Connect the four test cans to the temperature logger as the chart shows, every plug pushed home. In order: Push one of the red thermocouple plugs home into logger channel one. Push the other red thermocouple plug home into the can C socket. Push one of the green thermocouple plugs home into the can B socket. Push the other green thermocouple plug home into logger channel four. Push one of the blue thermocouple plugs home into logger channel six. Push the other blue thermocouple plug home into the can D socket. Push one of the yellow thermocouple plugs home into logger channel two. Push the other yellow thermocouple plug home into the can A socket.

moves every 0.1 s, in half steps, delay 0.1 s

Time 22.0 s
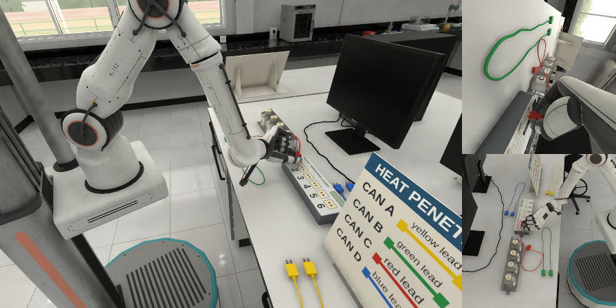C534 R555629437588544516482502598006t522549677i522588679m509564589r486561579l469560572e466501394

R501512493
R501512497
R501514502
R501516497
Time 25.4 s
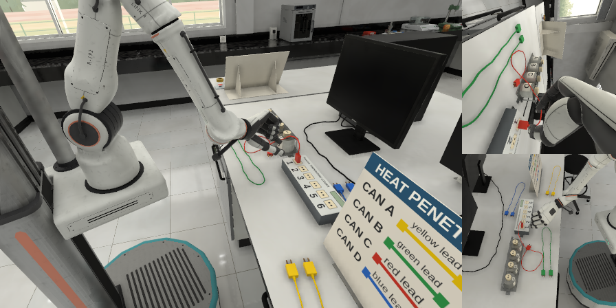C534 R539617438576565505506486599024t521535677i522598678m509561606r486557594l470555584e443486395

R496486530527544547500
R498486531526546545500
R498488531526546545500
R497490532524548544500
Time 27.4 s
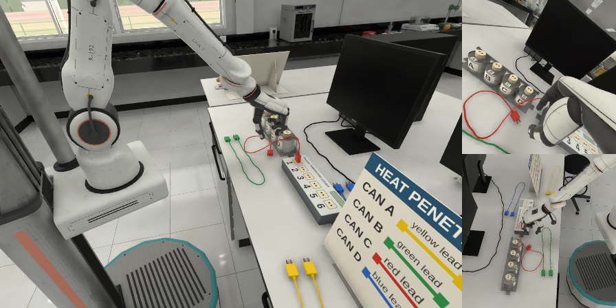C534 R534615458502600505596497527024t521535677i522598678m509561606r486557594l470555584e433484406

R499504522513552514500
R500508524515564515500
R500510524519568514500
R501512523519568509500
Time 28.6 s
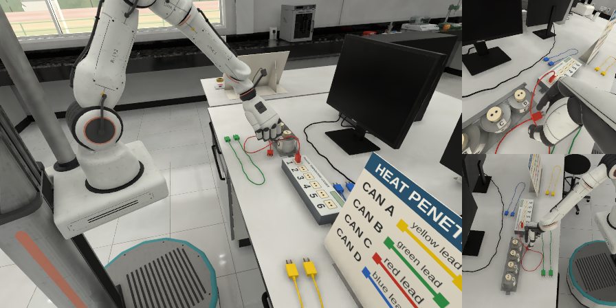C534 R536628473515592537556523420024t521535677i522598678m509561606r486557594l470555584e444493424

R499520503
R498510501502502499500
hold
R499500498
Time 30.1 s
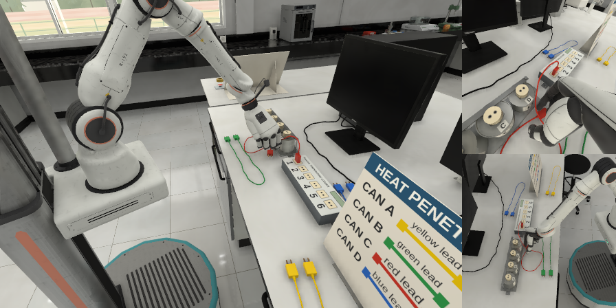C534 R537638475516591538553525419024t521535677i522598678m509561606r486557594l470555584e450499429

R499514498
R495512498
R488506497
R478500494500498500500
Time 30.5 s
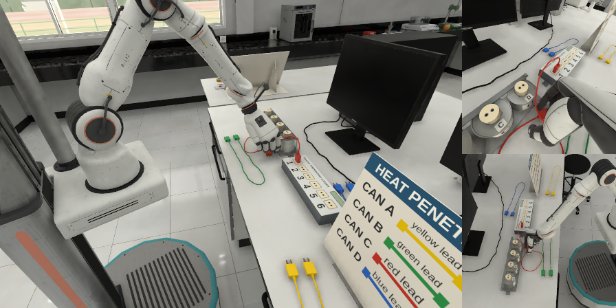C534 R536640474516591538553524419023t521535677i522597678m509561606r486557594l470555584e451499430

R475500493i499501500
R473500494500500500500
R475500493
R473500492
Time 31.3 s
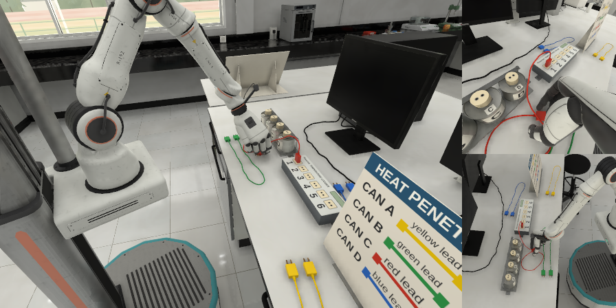C534 R526640473516591538554524419024t521535677i521598678m509561606r486557594l470555584e445496428

R475500493
R476500495
R490494498
R502486499i499501500
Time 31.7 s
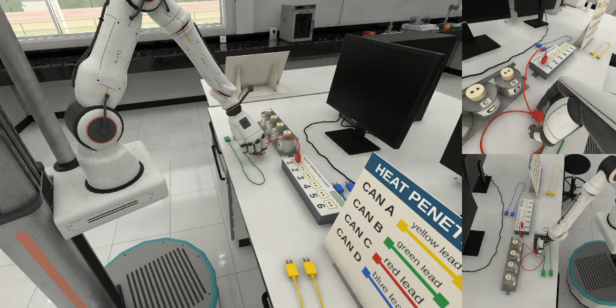C534 R522640472516591538554524419024t521535677i521599678m509561606r486557594l470555584e443494428

R506470499
R501462497i500499500
R499464498
R497474499
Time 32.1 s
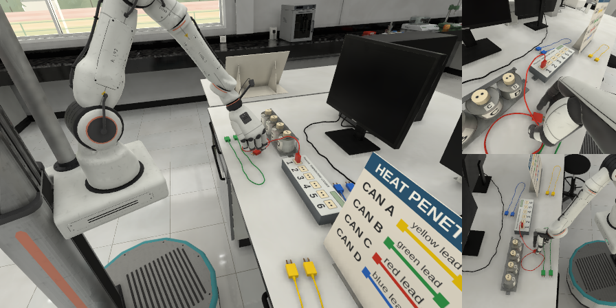C534 R522634472516591538554524419024t521535677i521598678m509561606r486557594l470555584e440492425

R499484498
hold
R499500498
hold
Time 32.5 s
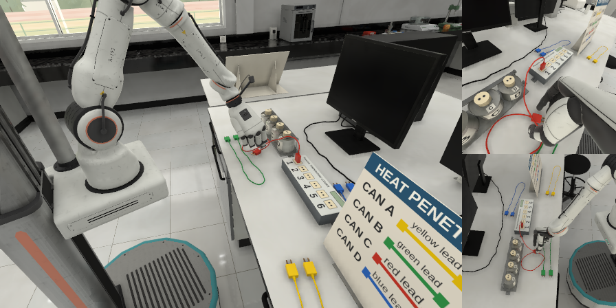C534 R522632472516591538554524419024t521535677i521598678m509561606r486557594l470555584e439491424

hold
hold
hold
R501498497
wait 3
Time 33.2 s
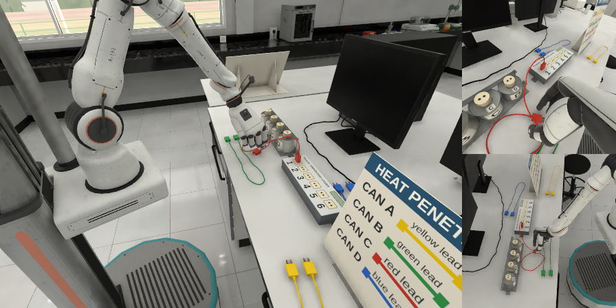C534 R523632472516591538554524419024t521535677i521598678m509561606r486557594l470555584e439491424

R499480498
R499460498499496498500
R500442500498482496500
R501440502496464495500
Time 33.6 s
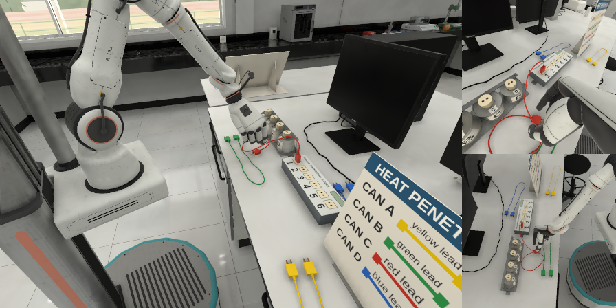C534 R523624472515591538559523422024t521535677i521598678m509561606r486557594l470555584e436488420

R506452504493446490500
R506474504493434488500
R507488506493428488500
R508492508492428486500
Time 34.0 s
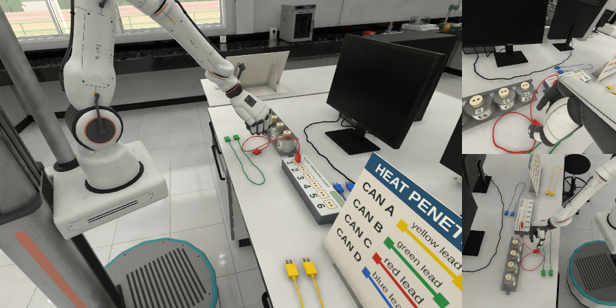C534 R524618473504593537589513457024t521535677i521598678m509561606r486557594l470555584e431484412

R506496508492428486500
R504498509491430489500
R504500509493442490500
R506498508496454491500
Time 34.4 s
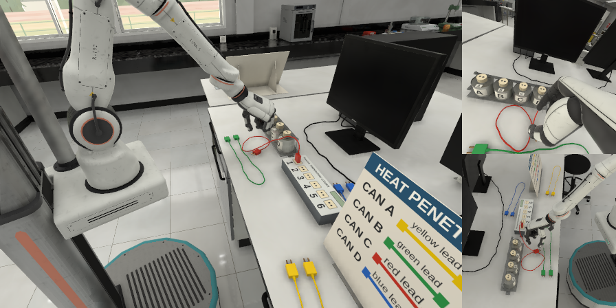C534 R524618475495596529600503506024t521535677i521598678m509561606r486557594l470555584e433484410

R503498507497460493500
R507496510497454493500
R506500515494440492500
R508504518492430491500
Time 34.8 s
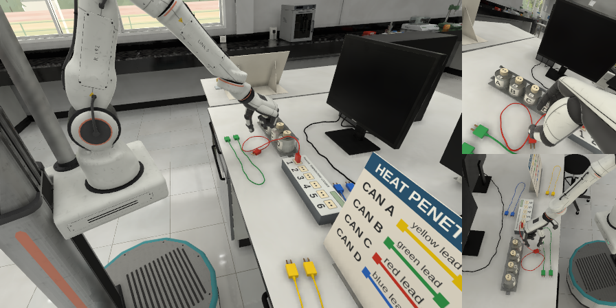C534 R525618477492597522590498543024t521535677i521598678m509561606r486557594l470555584e437486409

R509506525492428491500
R509504525493428490500
R506504519496428491500
R502504514498428490500
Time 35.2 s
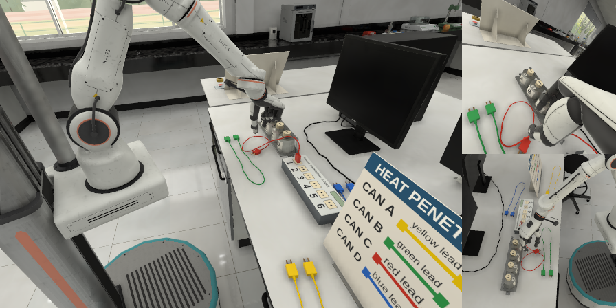C534 R527620482491599509553497585024t521535677i521598678m509561606r486557594l470555584e448491412

R501504513500428489500
R499504512500428489500
R498506510499428487500
R497508508501430487500
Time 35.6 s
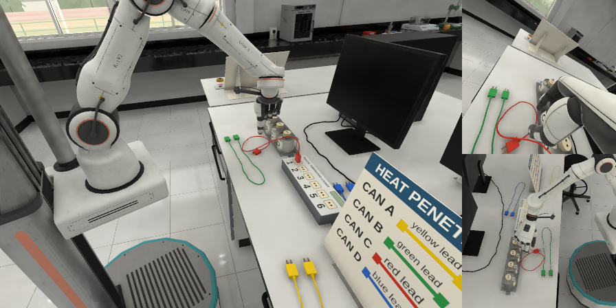C534 R527621484497600503500497600024t521535677i521598678m509561606r486557594l470555584e457498415

R499510507501432488500
R498514505502434490500
R498518505501442493500
R497520503499454494500
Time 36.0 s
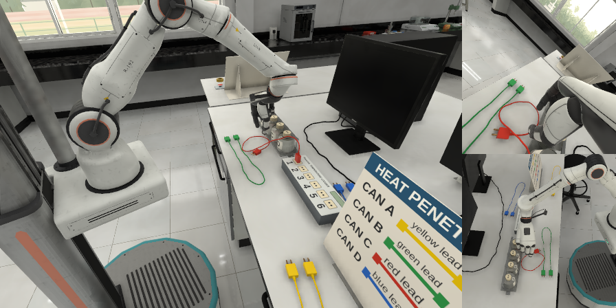C534 R527624485504600504452498588024t521535677i521598678m509561606r486557594l470555584e465505419

R497522503499464494500
R498524501500474496500
R498522501502486499500
R498514501500494500500
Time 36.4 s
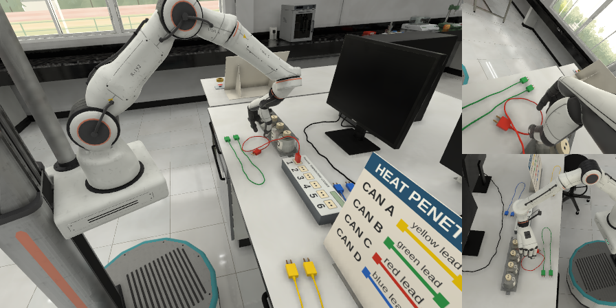C534 R527630485507600506435500576024t521535677i521598678m509561606r486557594l470555584e469511422

R499506498
hold
hold
hold
R496514500501500502500
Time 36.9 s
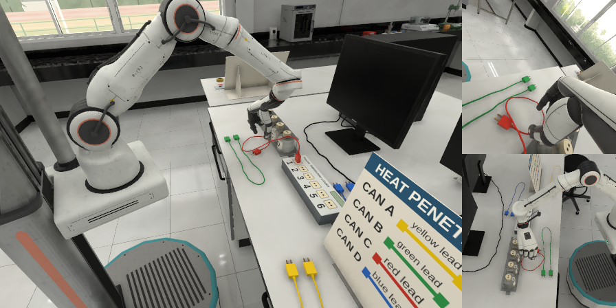C534 R527631485507600505434501576024t521535677i521598678m509561606r486557594l470555584e469511423

R492530501500498504500
R492536497498498505500
R493530490495500504500
R499518477493500505500
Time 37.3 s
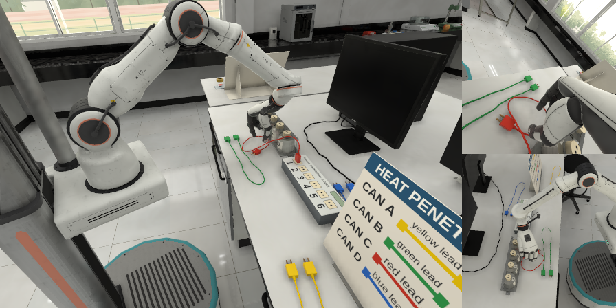C534 R526637485503600504434499575024t521535677i521598678m509561606r486557594l470555584e472516424

R505508467492500508500
R509502461491500510500
R508502459490502511500
R504504463487500515500
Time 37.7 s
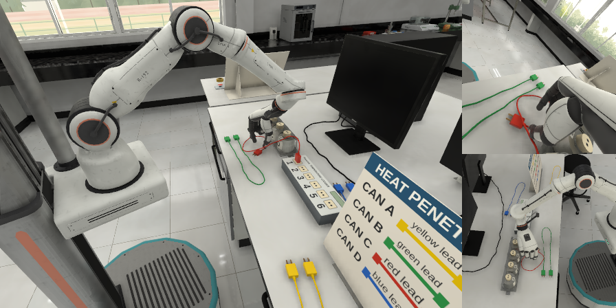C534 R527639478497600498434499575024t521535677i521598678m509561606r486557594l470555584e475519423

R500504470486500517500
R495506478484500518500
R490504487483500516500
R489504494485500515500
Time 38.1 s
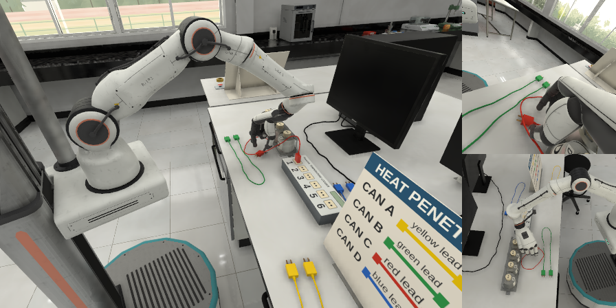C534 R526640471484598487434499575024t521535677i521598678m509561606r486557594l470555584e480527424

R490504498488500512500
R496502500494500507500
R497500499497500503500
Rt501500500
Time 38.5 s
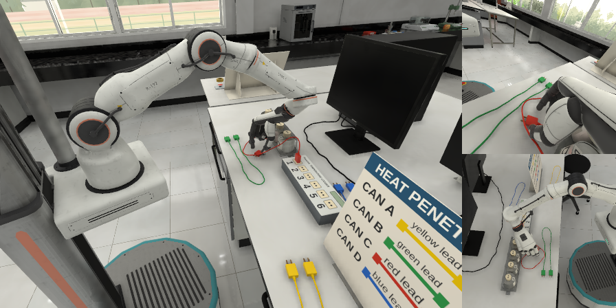C534 R524641471477595481434500575024t521535677i521598678m509561606r486557594l470555584e481531425

R497498499
hold
hold
R504500494492488508500t500503500i500497500
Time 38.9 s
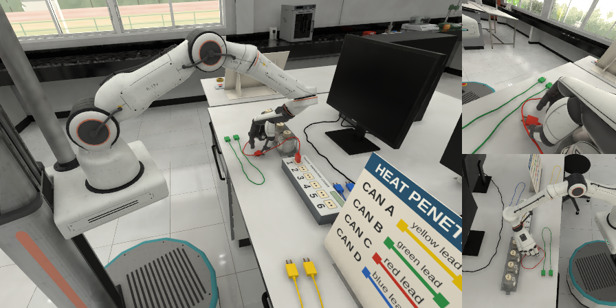C534 R524641471477595480434500575024t522535677i521598678m509561606r486557594l470555584e481531426

R510500489485476515500t500504499i500496499m500500499r500500499
R508506492488482512500t500502500i500498500m500501500r500501500
R502510495t500502500i500497500
R498510496t500508498i501492498m500500497r500501497l500501498
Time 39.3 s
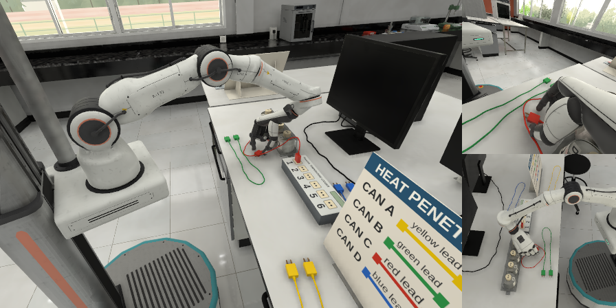C534 R525642469473591470426500567020t522538676i522596678m509562605r486557594l470555584e485543429

R499512498t500501500i500499500m500500501r499500500l501500500
R497514499t500506499i501495499m500500499r500500499l500500499
R497516499t499506499i500494499m500500496r500500496l500500496
Rt499512497i501488497r500500496l501500496
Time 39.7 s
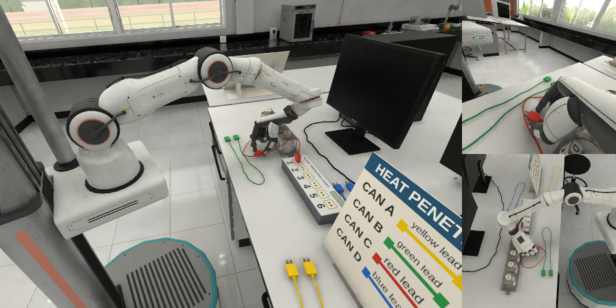C534 R526643469473592470426501567011t524543675i523589677m509562603r486557592l470556582e485545429

Rt498513497i501488497m500500495r500500496l501501496
R492508497t498513497i501490497m500500496r500501496l501501497
R492502497t498513497m500500496l501501497
R495496498i501490497m500500496r500501496l500501497
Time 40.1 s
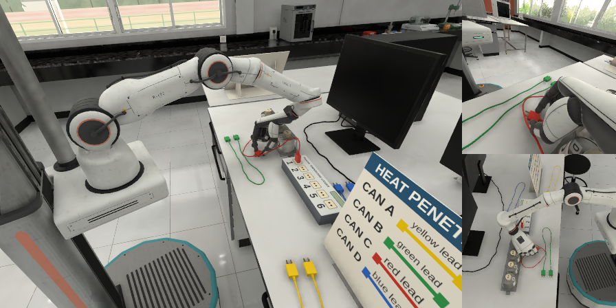C534 R526643468473591470426501567008t524545675i523586676m509562597r486558586l470557577e485544429

R496490500t499514496m500500496r500501496l500501497
R497480499t499511497i501491498m500500496r499501496l500501497
R497472497t500506499i501496499m500500496r499501496l500501497
R499468498t500504500i500497500m500501497
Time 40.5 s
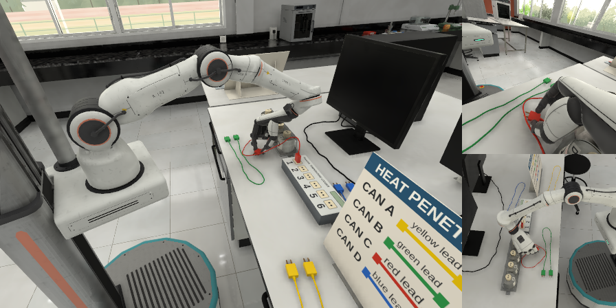C534 R525639469473591470426500567008t522546675i522587677m509562592r486559581l469558574e484542429

R499468498m500502498r500502498l500501498
R499476498t500505499m500502498l500501499
R497486499t500506499i501494499
R497492499
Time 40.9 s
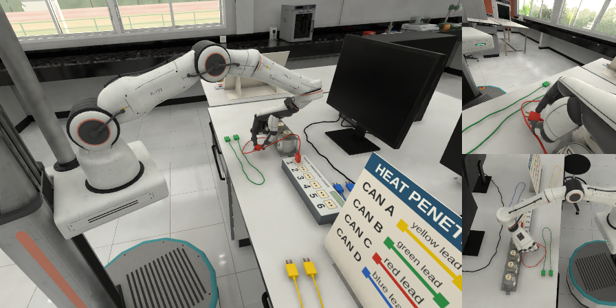C534 R525634469473591470426500567009t521546676i522588678m509564589r486561579l469560572e483539428

hold
Rt501507498i501493498
hold
R499496498
R500482500504502498500
R503466501509502496500t501506499i501494499m500500501l501500501
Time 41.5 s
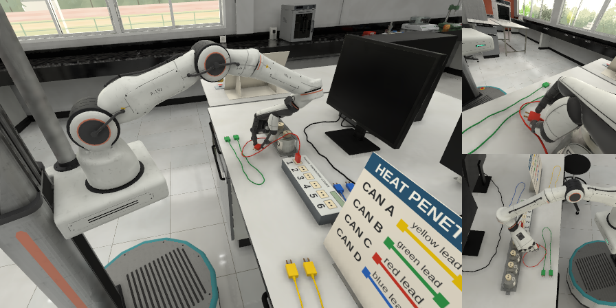C534 R525633469473591470426500567009t521546676i522587678m510564588r486561579l469560572e483538428

R506454504521504493500
R509450507532506488500
R512450508540508482500t501508498i501492498
R515456509544510476500t501510497i501490497
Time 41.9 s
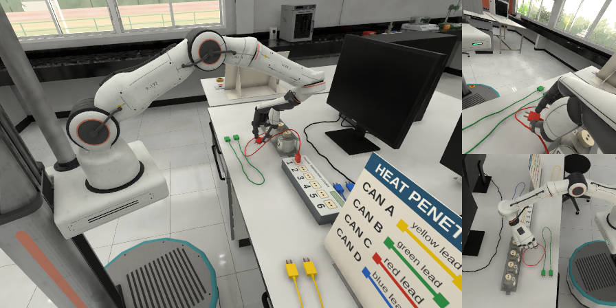C534 R528624471479597488428493569009t522546676i522588678m510564589r486561580l469560572e479524422

R516462512545510474500t501511497i501489497
R515466515544510472500t501512497i502488497
R515470515545512469500t500510497i501489497
R516474517545516467500t501512497i502488497
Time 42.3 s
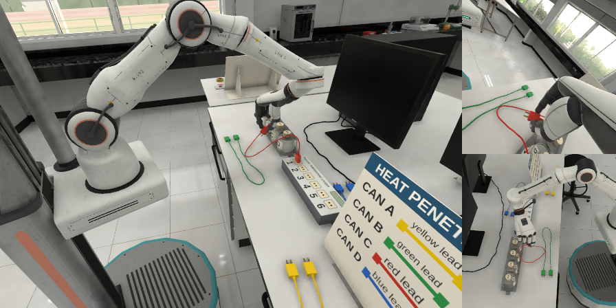C534 R532617476497598519431485571008t522546676i522587678m510564589r486561580l469560573e473512415

R517476519544520470500t501513496i501487496
R516478521542524471500i502487496
R516480521540530472500
R512480523536532471500
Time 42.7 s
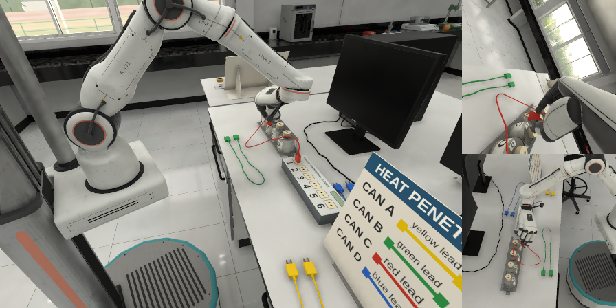C534 R538611483528582550439476575008t521546676i522587678m510564589r486561580l469560573e463500407

R511480526529536467500
R508478527520538465500
R504478529509538466500
R504480529500536465500
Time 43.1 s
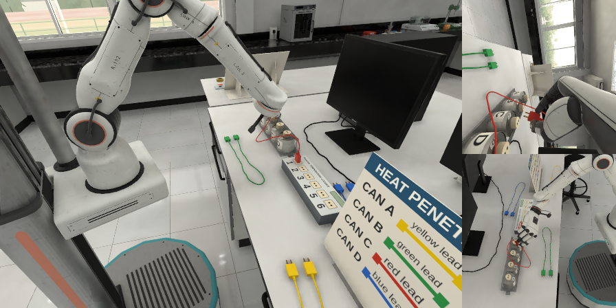C534 R543605489561562550455474585008t521546676i522587678m510564589r486561580l469560573e454494408

R503484527494532466500
R502490525489528470500
R501502523487524475500
R500516520488518481500
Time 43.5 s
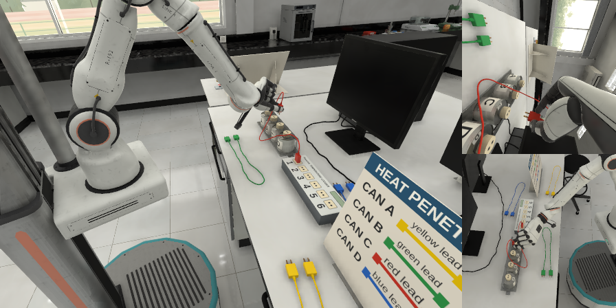C534 R546602493583547530472489595008t521546676i522587678m510564589r486561580l469560573e446491414

R499532513491510489500
R499538507495506493500
R499532503
R498520501
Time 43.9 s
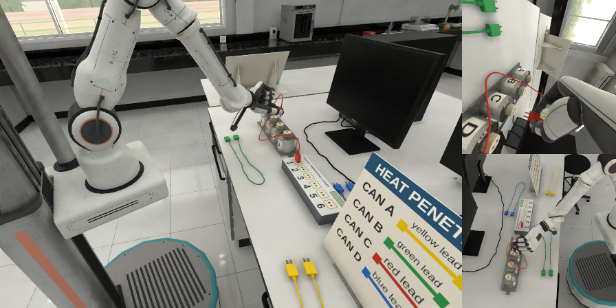C534 R547609495588542520479497598008t521546676i522587678m510564589r486561580l469560573e449494419

R499508498t502509498i501492498
R499502498t501505499i500495499
Rm500500501
Rr500500501l501499501
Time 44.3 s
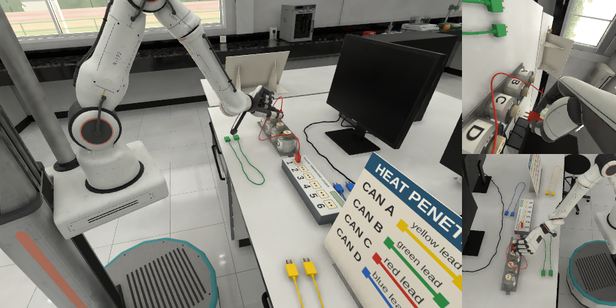C534 R547611495588542521479497598009t522546676i522587678m510564589r486561580l469560573e450495419

Rm500499502
hold
R499500498502498499500t501507498i501493498
R501508497503496497500m499501500
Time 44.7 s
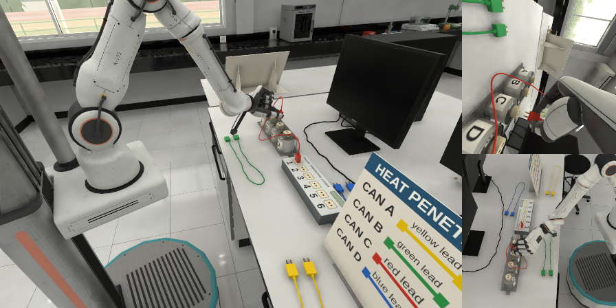C534 R547611495588542521478496598008t522546676i522588678m510563591r486561581l469559573e450495420

R503516497501494493500t501508498i501492498m499501499r499501499l500500499
R501516497502496495500
R499512498m500500499r500501498
R499508498r500500499
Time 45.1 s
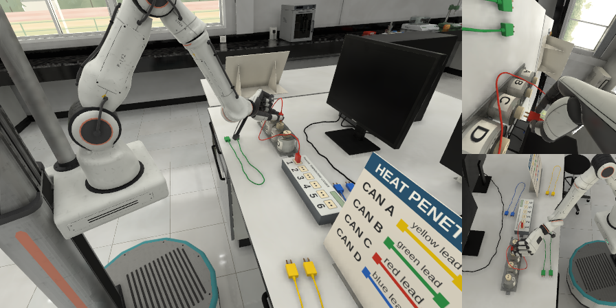C534 R547614495589539524475496597008t522546676i522587678m509564590r485561580l469559572e454498421

R499506498
R499506498
R498504496
R499506494t501509498i501491498l500501500
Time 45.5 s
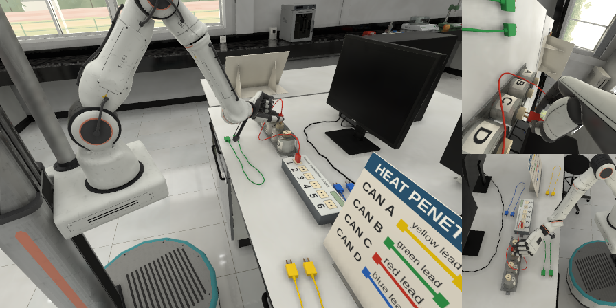C534 R547616495589539524475496597008t521546676i522587678m509564589r486561580l469559572e455498421

R499508494t502511498i502490497
R500506500t503512497i502488496
R498502505t501509497i501491497l501500500
R497500499t500507498i501493498
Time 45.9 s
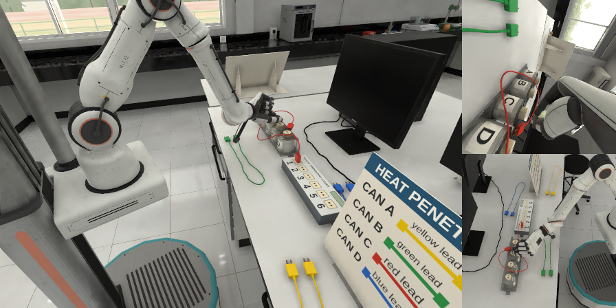C534 R547617496589539524475496597000t523557673i524576675m509563589r486561580l468560572e456499422

R500500491t498494503i499506503m500498516r500496514l502496513
R500500496t499495503i499505503
R497502503t499497503i499503503
R498502501t500503501i500498501l500500502
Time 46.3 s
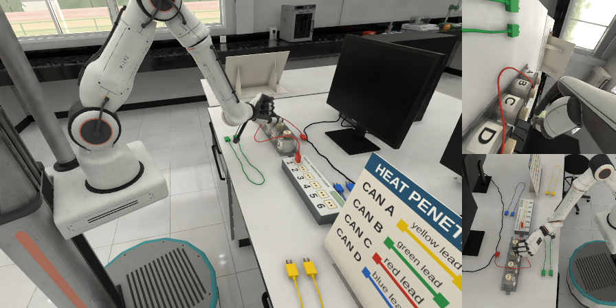C534 R547618495589539524475496597000t521553676i523581678m509561604r486557593l470556584e456499422

Rt500505500i500495500
Rt500506500i501494500
Ri501495500
R503486501501502502500t500499500i500500501
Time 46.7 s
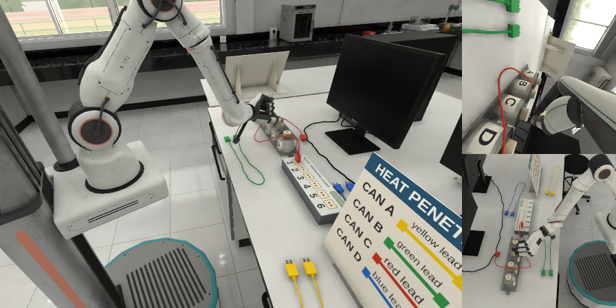C534 R547618495589539524475496597000t521558677i523577679m509561605r486557594l470556585e456500422

R510470502503504507500t500488500i499510500
R526466508504510520500t500480500i498519500
R546474515508518534500t500480499i498520499
R562486523511528545500i499513499
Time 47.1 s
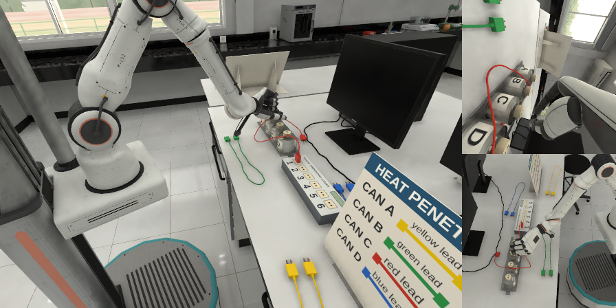C534 R553613497584551519484489598016t521540677i522593679m509562605r486557594l470556585e454497421

R570498526513536549500
R569500529510542548500t500498500
R567500528508544544500
R561498524509548540500
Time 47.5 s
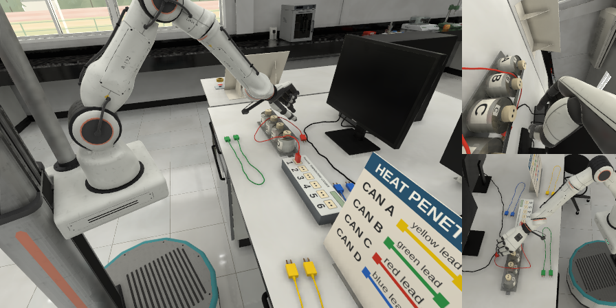C534 R568615502563578501520482596024t521535676i522598678m509562605r486557594l470556585e458502425

R553500521507550536500
R538498518505546531500
R529494511503540523500
R530490504503536516500
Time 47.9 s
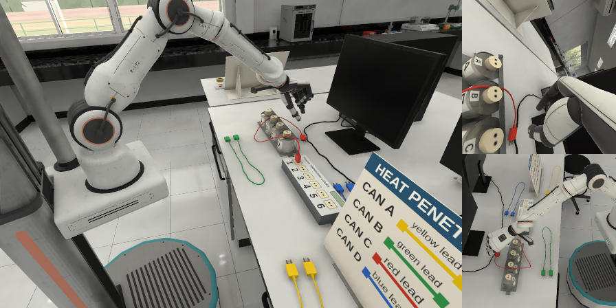C534 R576617506539591487556488582024t521535676i522598678m509562605r486557594l470556585e462509432

R529494502504540514500
R527500506505550517500
R522502506505556517500
R518504505506558515500
